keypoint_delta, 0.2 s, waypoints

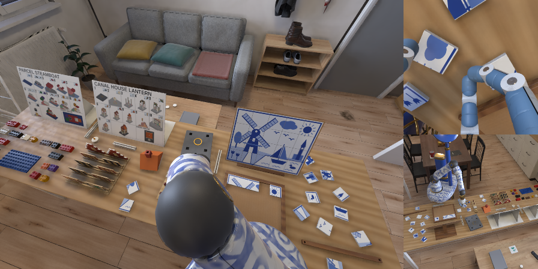R -5 736 237, 1 100 1, 99 -1 17, 40, tips 0 -71 147, 5 2 145, -7 2 147. Base. Head 45 54. Camera 789, 0 81 59, 100 0 0

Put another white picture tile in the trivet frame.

R485514496510500505481501495i497499498m504500498 B500500500
